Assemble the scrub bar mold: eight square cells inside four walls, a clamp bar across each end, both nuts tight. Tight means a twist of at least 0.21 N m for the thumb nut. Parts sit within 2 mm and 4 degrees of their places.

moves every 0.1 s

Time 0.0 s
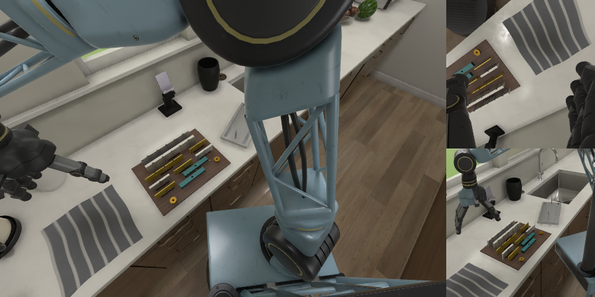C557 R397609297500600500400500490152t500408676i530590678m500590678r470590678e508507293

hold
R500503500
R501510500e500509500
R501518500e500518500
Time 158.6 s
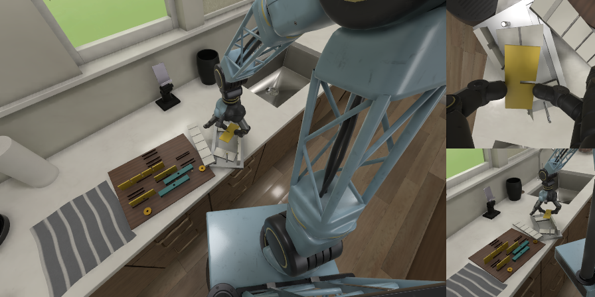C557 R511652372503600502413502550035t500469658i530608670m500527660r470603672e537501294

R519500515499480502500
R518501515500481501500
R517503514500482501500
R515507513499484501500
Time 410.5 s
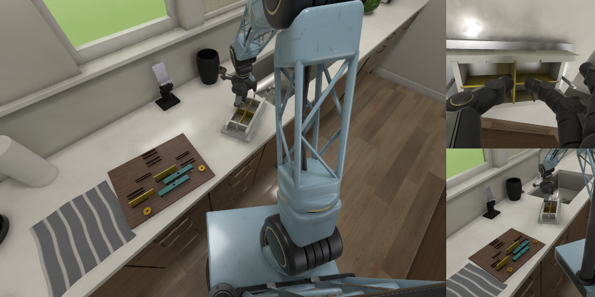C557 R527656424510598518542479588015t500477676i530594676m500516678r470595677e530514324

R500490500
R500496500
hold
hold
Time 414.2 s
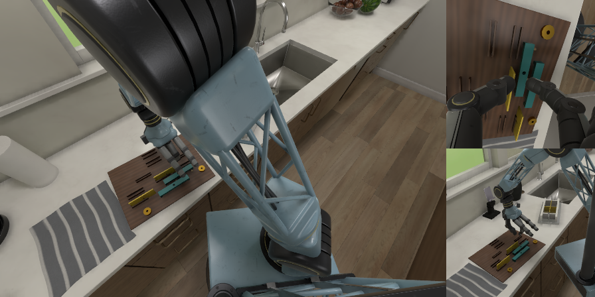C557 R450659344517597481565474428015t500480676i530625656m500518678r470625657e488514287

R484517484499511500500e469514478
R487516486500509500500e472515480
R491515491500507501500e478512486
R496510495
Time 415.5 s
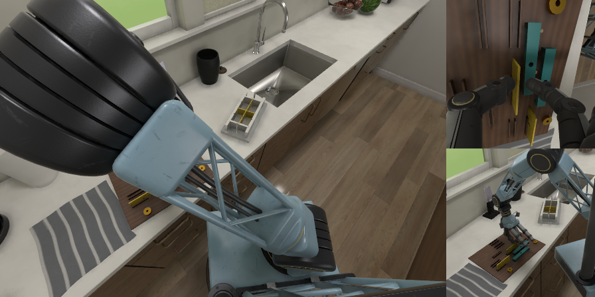C557 R445670340516596478555473421015t500480676i530625656m500518678r470625657e470525279

R500514500e485512495
R500508500
R500503500
hold
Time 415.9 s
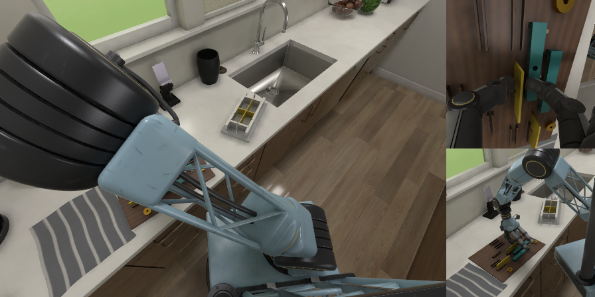C557 R445674340516596478555473421015t500480676i530625657m500518678r470625657e466528278

hold
Rt500503500m500496500
Rt500505500m500495500e496503495
Rm500495500
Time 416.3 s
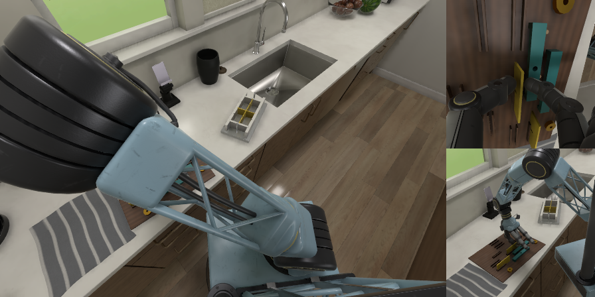C557 R445674340516596478556473422009t500482676i530625657m500515678r470625657e465528277

Rt500505500m500494500
Rt500505500m500495500
Rt500505500m500494500
Rt500501500m500498499
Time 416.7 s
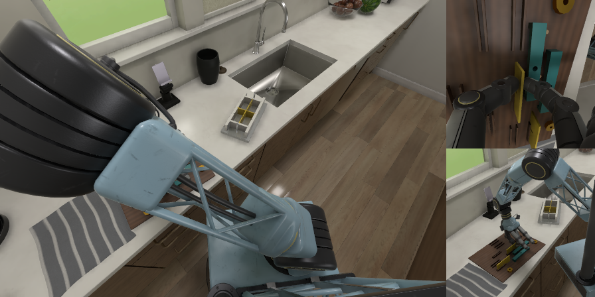C557 R445674340516596478556473421001t500486676i530625657m500511679r470625657e465529276

Rt500510495i500496503m500483491r500497503
Rt500519490i500493506m500468481r500493506
Rt500527485i500493506m500459473r500493506
Ri500492506r500492506
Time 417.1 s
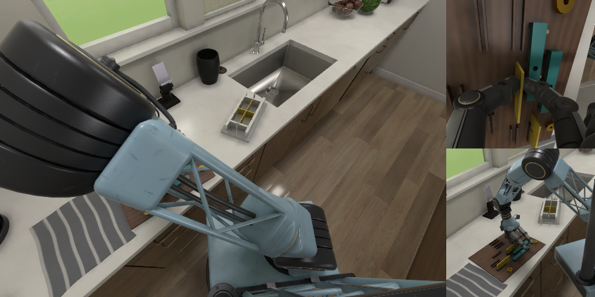C557 R445674340516596478556473421000t500488675i530619662m500508677r470619662e465529276

Ri500492506r500492506
Ri500492506r500492506
Ri500492505r500492505
Ri500492505r500492505
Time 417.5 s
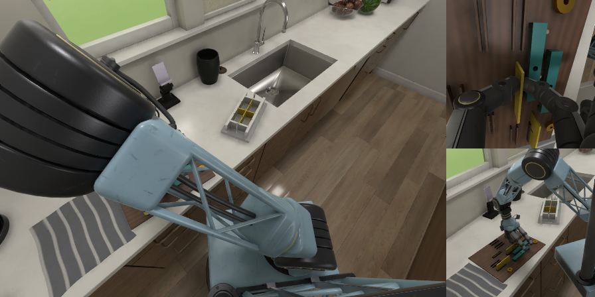C557 R445674340516596478556473421000t500488675i530609669m500508677r470609669e465528276

Ri500492505r500492505
Ri500492505r500492505
Ri500492505m500461475
R501499499
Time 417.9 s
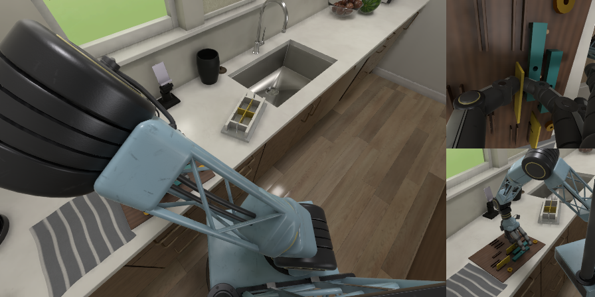C557 R445674340516596478556473421000t500488675i530600674m500508677r470601674e465528276

hold
hold
hold
R501493500e497502491
R503484501500499500500e498500485
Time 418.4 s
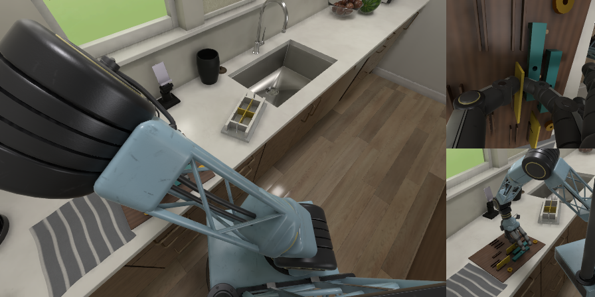C557 R445673340515596478555473421000t500488675i530598676m500508677r470600675e465528275

R508467506500494500500e510490486
R517452515500487500500
R530443530500477500500
R541445540501468500500
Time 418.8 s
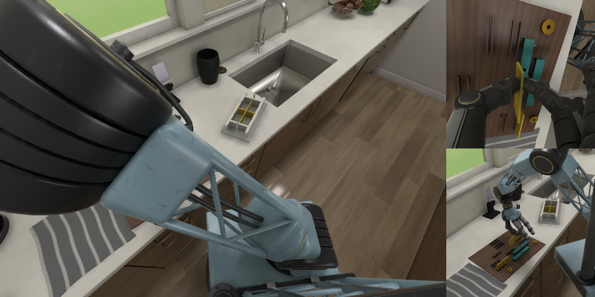C557 R451656346518596481569474432000t500488675i530598676m500508677r470600675e473521272

R549458548501462501500
R553473551501460501500
R554487552501459500500
R553496551501459500500
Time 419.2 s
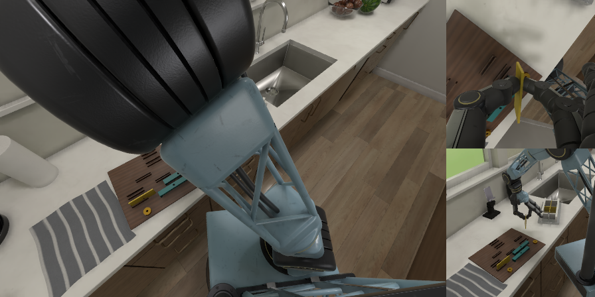C557 R472643365523597494594476478000t500488675i530598676m500508677r470600675e488512279

R552500549501460501500
R551500548501461501500
R548500544501464501500
R543500541501467500500
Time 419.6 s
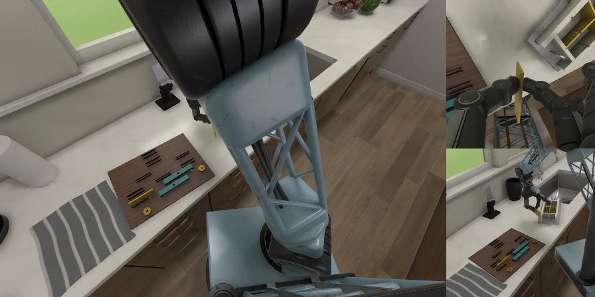C557 R492643384522597506593478530000t500488675i530598676m500508677r470600675e499509288

R540501538501470500500
R537503535500472501500
R534506532500474501500
R533509531501475501500
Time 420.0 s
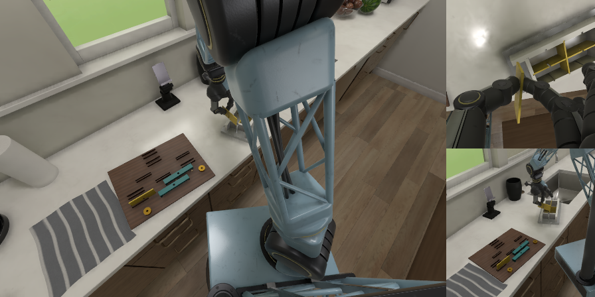C557 R507645398517598513574479564000t500488675i530598676m500508677r470600675e508508297

R530516529501477500500e506505524
R529523527500479500500e495511527
R527529526500480500500e491515530
R522526520500484501500e496513527
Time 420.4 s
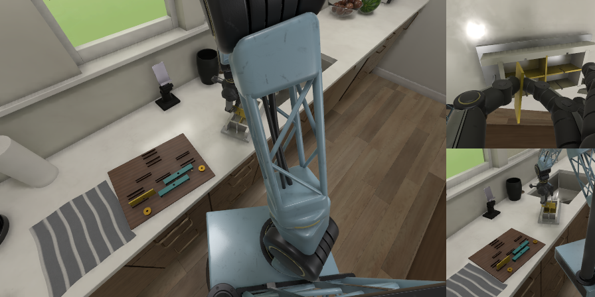C557 R519653409512598517551479584000t500488675i530598676m500508677r470600675e508512308

R515519513501490501500e501508520
R507510506501495500500
hold
R500501500
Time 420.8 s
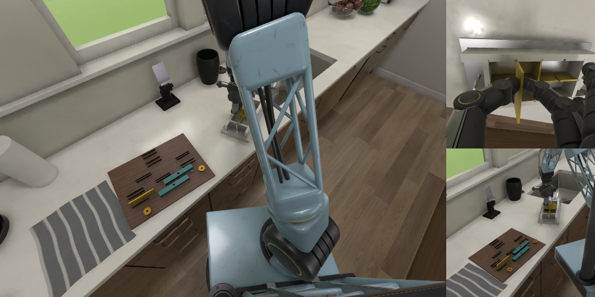C557 R523658413510598518542479588000t500488675i530598676m500508677r470600675e508514314

hold
R500500500
hold
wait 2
R499500500
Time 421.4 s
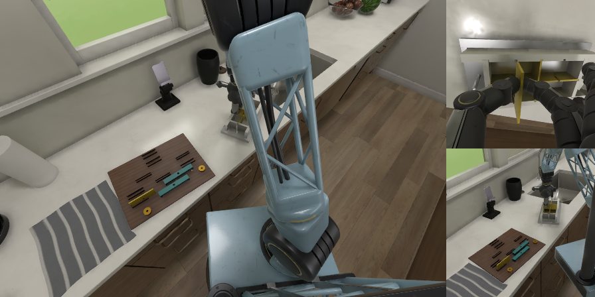C557 R523659413510598518543479588000t500488675i530598676m500508677r470600675e508514314

hold
hold
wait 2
R500501500499499500500
R499503501
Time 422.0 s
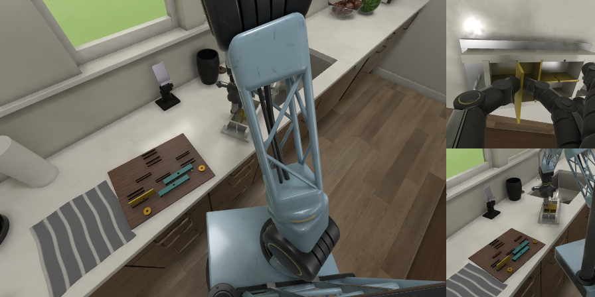C557 R522659413510598518542479588000t500488675i530598676m500508677r470600675e508514314

R499505501
R500506500
R500506499
R500506500
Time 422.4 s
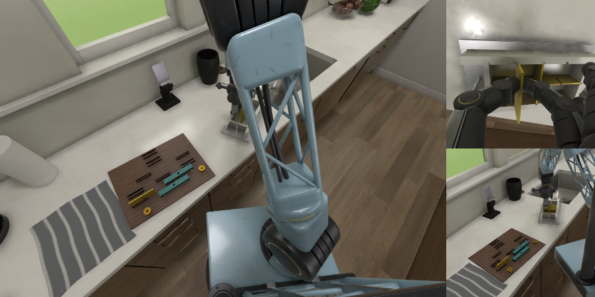C557 R522661413510598518542480589000t500488675i530598676m500508677r470600675e508515316

R500506500
R500506500
R501506500
R500506500
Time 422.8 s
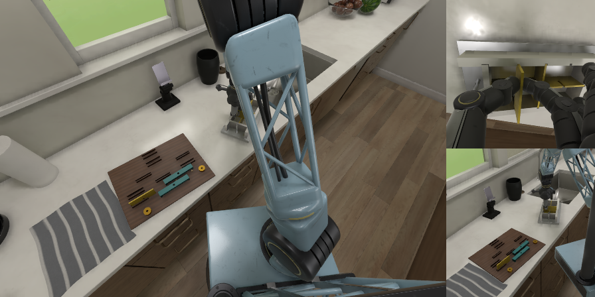C557 R522663413510598518542480589000t500488675i530598676m500508677r470600675e507516317

R500506500
R500506500
R500506500t500526485i500501499m500462476
R500506500
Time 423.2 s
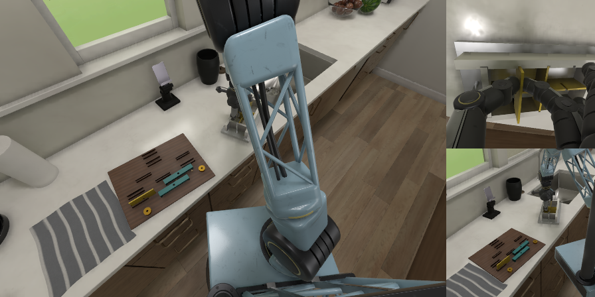C557 R522666413510598518542480589000t500488675i530598676m500508677r470600675e506517319

R500506500
R500506500i500498500
R500506500
R500506500i500497501
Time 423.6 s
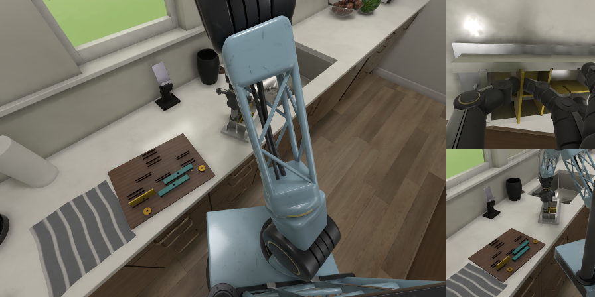C557 R522668413510598518542480589000t500488675i530596675m500509677r470600675e506518320

R500506500500500501500
R500506500
R501506500
R500506500
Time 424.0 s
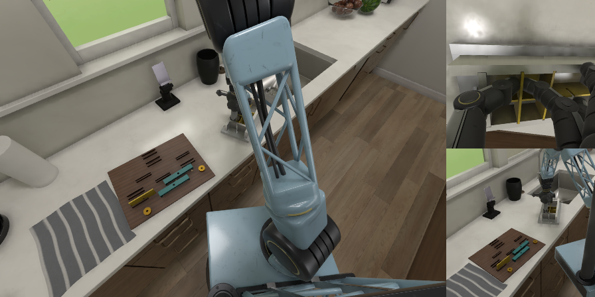C557 R522671413509598517542480589000t500488675i530595676m500509677r470600675e506519322

R500506500
hold
R500500500
hold
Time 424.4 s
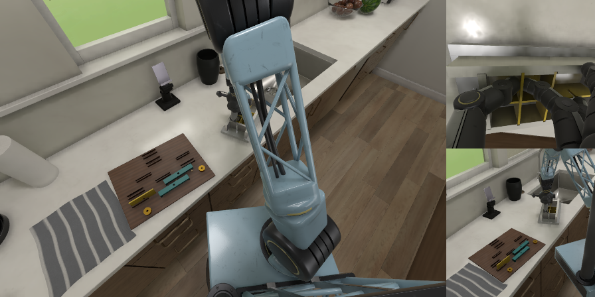C557 R522671413509598518542479588000t500489675i530596675m500509677r470600675e506519322

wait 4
R500500500499500500500t500519491m500471485
Rt500506498i500499500m500491497
Rt500499500i500499500m500500501
Ri500500501m500500499
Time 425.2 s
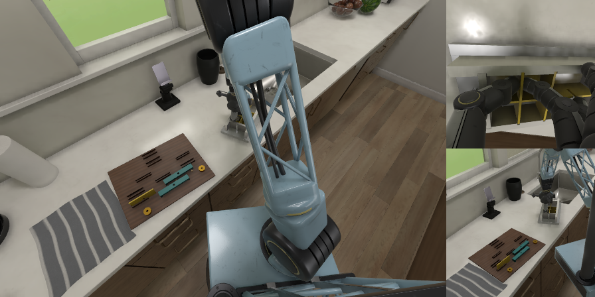C557 R522671413509598518542480588000t500487675i530596675m500510678r470600675e506519322

Rt500499499i500500501m500500499
Ri500500501m500500499
Rt500497499i500500499m500502499
Rt500496499i500501499m500504499
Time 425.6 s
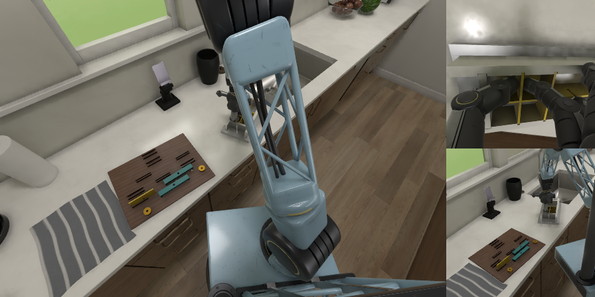C557 R522671413509598518542480589003t500485675i530597675m500512678r470600675e506519322

Rt500496500i500500499
Rt500498500i500499500m500502500
Ri500498501
Ri500498501
hold
Rt500500501
Ri500497501
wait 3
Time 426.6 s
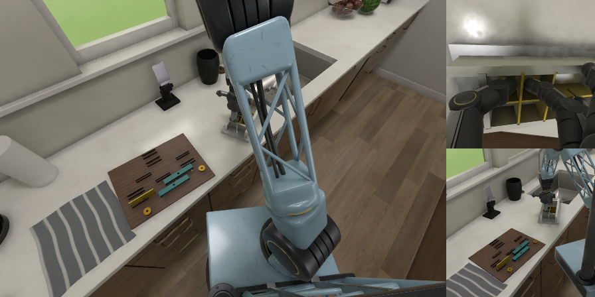C557 R522671413509598518542480589008t500483675i530597675m500515677r470600675e506519322

Ri500498502
Ri500497502
Ri500497502
Rt500499500
hold
hold
hold
R500500500
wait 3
R500496500t500498501i500512494m500503501r500512493
R500491500t500497501i500513493r500518488
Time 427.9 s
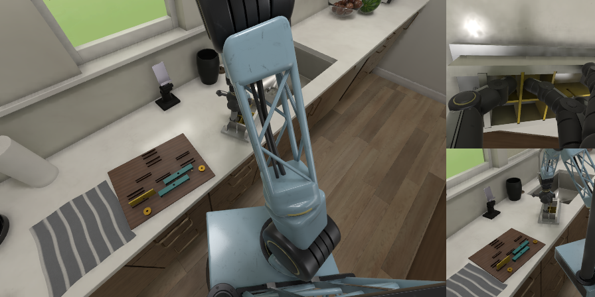C557 R522670413509598518542480589010t500482675i530601674m500515677r470605672e506519322

R500484500i500521487r500517488
R500479499i500516489r500510492
R499474499i500515489m500501500
R496474495500499500500i500509493
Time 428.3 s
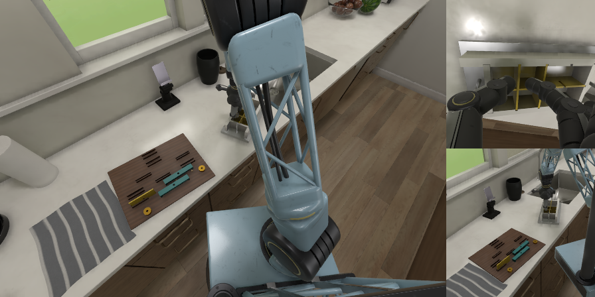C557 R522661413509598518542480589014t500480676i530621660m500517678r470614666e508516317

R487482486500496499500r500507495
R476493474500493499500i500502498r500505496
R464499463500489499500r500505496
R456500454501487500500r500506494
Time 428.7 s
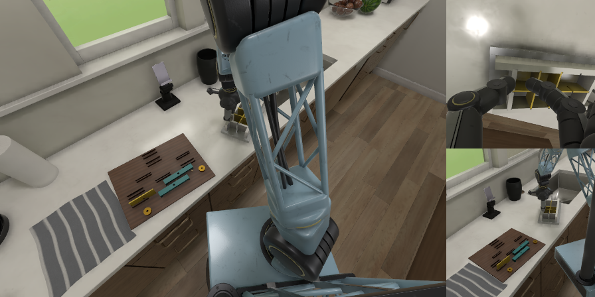C557 R511658401508598519531479593014t500480676i530622659m500518678r470620661e509511307

R453500449501486500500i500503497
R451500448501486500500
R451500449501486500500r500505496
R451500448501486500500r500505496
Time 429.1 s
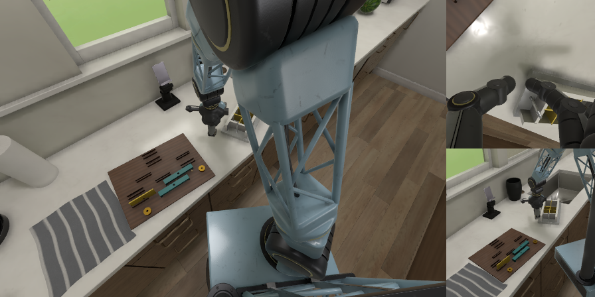C557 R491658381504597523512477597014t500480676i530622659m500518678r470621661e509506292

R452500448500486500500
R451500449500486501500r500503497
R452500449500486501500
R452499448501486501500e499497474
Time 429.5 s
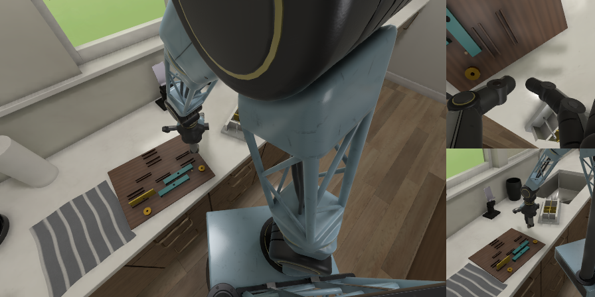C557 R471658360499597524493476597014t500480676i530622659m500518678r470624657e510503281

R452499448501486500500
R450500447500485500500
R450500446500485501500
R452500449500486501500
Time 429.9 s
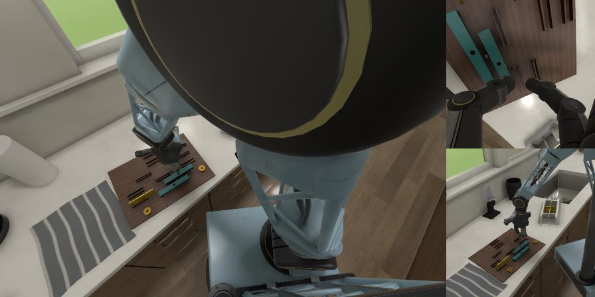C557 R450658340494597525474474593014t500480676i530622659m500518678r470625657e508503271

R452500449500486501500e495501488
R452500448500486501500e496501496
R452500449501485502500e496502501
R453501451500486502500e491503500
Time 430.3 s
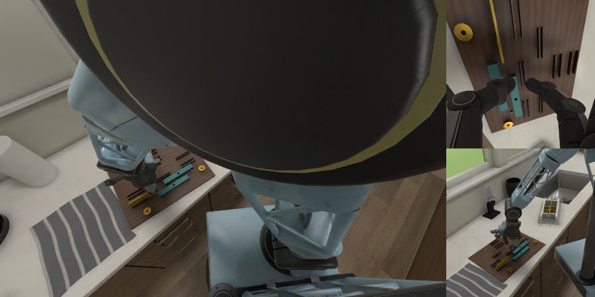C557 R430658319488596525456472585014t500480676i530622659m500518678r470625657e505504267

R457508455500487501500e482507497
R464516462500490501500
R477518475500493501500
R488516487499496501500
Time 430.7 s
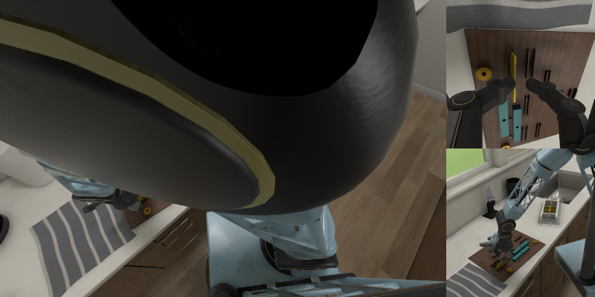C557 R417664306485596524445472579014t500480676i530622659m500518678r470625657e497507265

R496509497
hold
hold
hold
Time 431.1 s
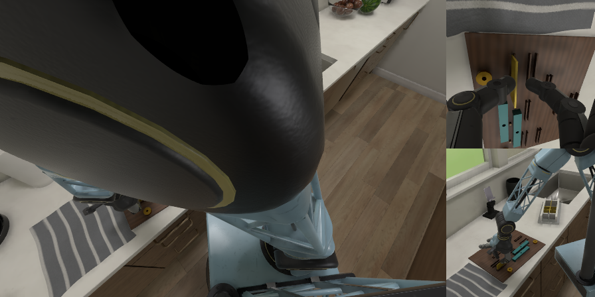C557 R416666305484596523445472579014t500480676i530622659m500518678r470625657e495508265

R501500500
hold
R501500500
R501500500
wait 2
R500503500501500501500
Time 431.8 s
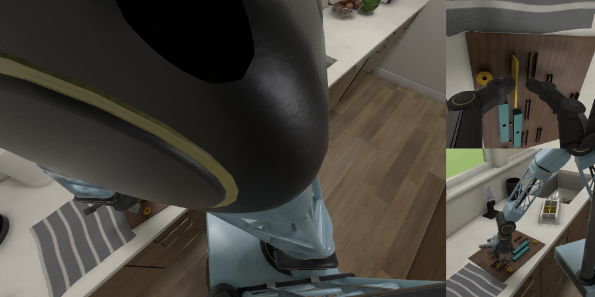C557 R417666305484596523445472579014t500480676i530622659m500518678r470625657e495508265

R499507500
R499513500
R500517501
R501517500
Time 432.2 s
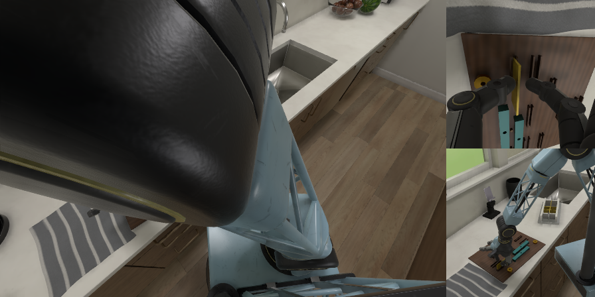C557 R417671305483596524445471578014t500480676i530622659m500518678r470625657e491510264

R501514500
R500509500
hold
hold
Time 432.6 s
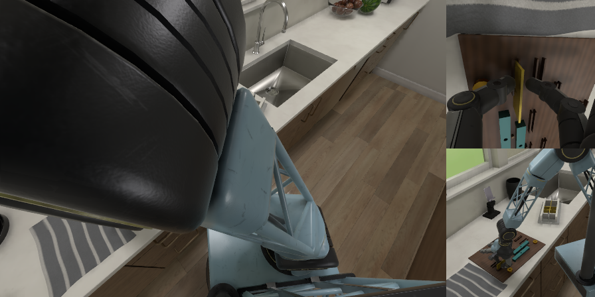C557 R416674305483596524445471578014t500480676i530622659m500518678r470625657e487512264

hold
hold
Rt500503500i500502498m500497500
Rt500505500m500495500
hold
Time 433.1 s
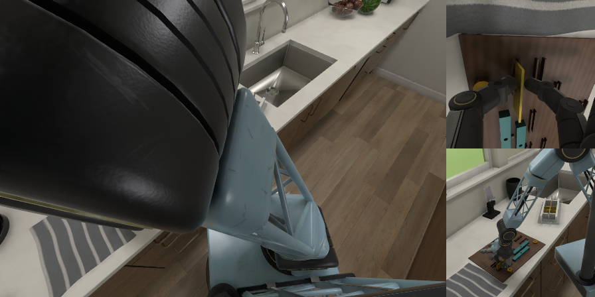C557 R416674305483596524445471578009t500483676i530622660m500515678r470625657e487512264

Rt500505500m500495500
Rt500505500m500495500
Rt500505500m500495500
Rt500501500m500499500
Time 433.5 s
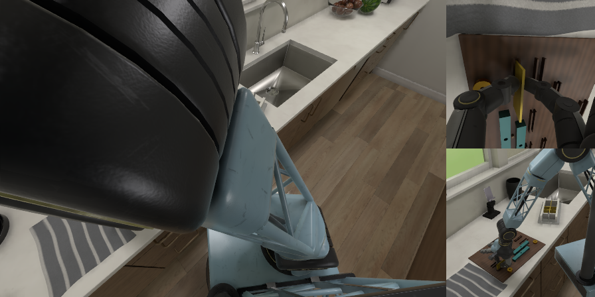C557 R416674305483596524445471578002t500487676i530621660m500511679r470625657e487512264

Rt500510495i500501499m500484492r500497503
Rt500520489i500498502m500469482r500493506
Rt500527484i500494505m500459473
Rt500526485i500492506m500461474r500492506
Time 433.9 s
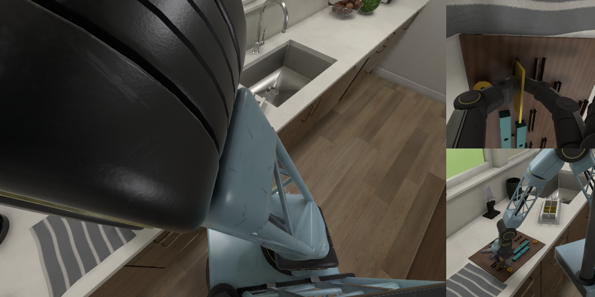C557 R416674305483596523445471578000t500489675i530618663m500509677r470619662e487512264

Ri500491506m500461475r500492506
Ri500493505r500492506
Ri500492505r500492505
Ri500492505r500492505
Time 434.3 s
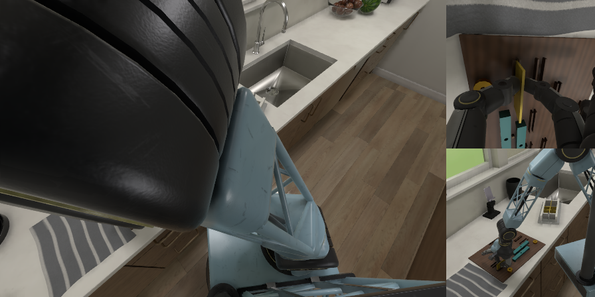C557 R416674305483596523445471578000t500489675i530608670m500509677r470609669e487512264

R500498500r500492505
R501493501i500495503r500492505
R502485502i500496502r500492504
R507469508501501500500
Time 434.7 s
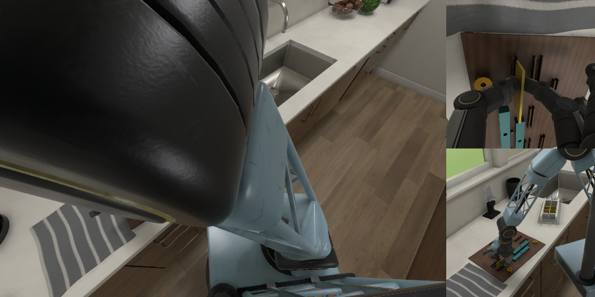C557 R417670306483596524445471578000t500489675i530601674m500509677r470599674e490510265

R513456515500503500500
R519457521500505500500i500497501r500496502e544481513
R522467524500506500500e537486514
R521475525500506499500i500497501r500497501e531490514
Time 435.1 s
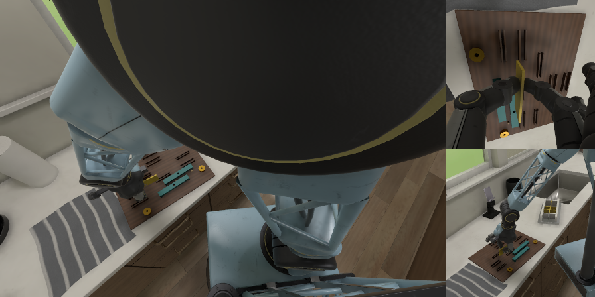C557 R425655314485596525451471582000t500489675i530598675m500509677r470595676e506503268

R523477527500506499500i500496501
R533482538499509499500
R542490547499511499500
R546496553499512499500
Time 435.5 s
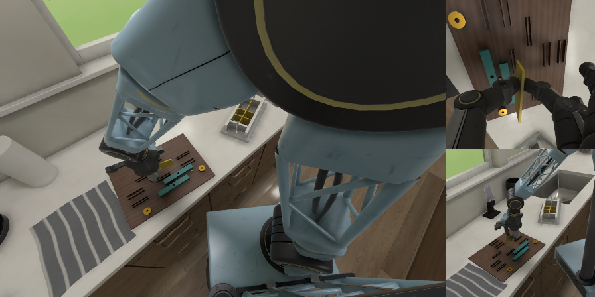C557 R439649330489596525461472588000t500489675i530594676m500509677r470594676e517500272

R547499554500513499500
R547499554500513499500
R547500554500513499500
R547500554500513500500
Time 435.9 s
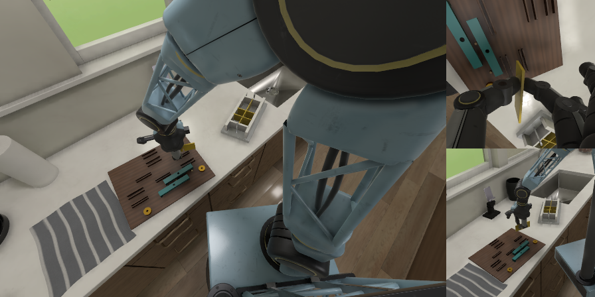C557 R458649351494596526478474594000t500489675i530594676m500509677r470594676e522500277

R547500553500513500500
R547500553500512499500
R547500554500512499500
R546500554500513499500
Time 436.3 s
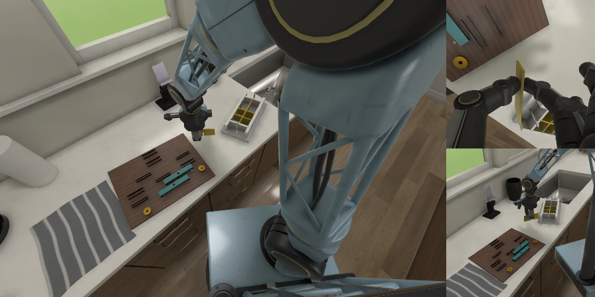C557 R478649373498597525494475597000t500489675i530594676m500509677r470594676e523501284

R547500554499513499500
R547500554500513500500
R547500554500513500500
R547500553500512500500
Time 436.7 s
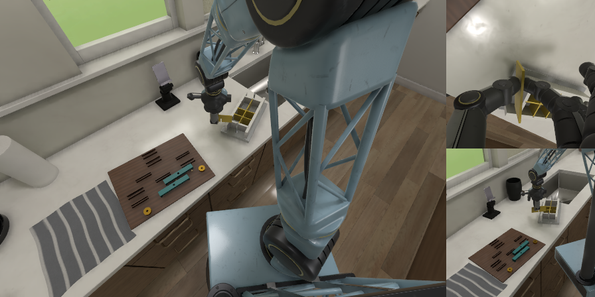C557 R497649394503597524512476596000t500489675i530594676m500509677r470594676e521503294

R547499553500512499500
R547500553500513499500
R546500553500513500500
R546502553500512500500
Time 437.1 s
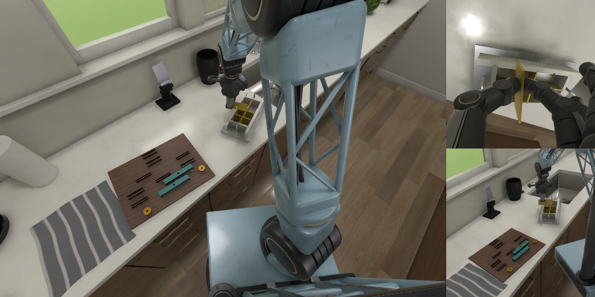C557 R517649415507597522529477593000t500489675i530594676m500509677r470594676e520508309

R546505552500512500500
R541515546500511500500e495522542
R533524538500509500500
R521524525501506500500
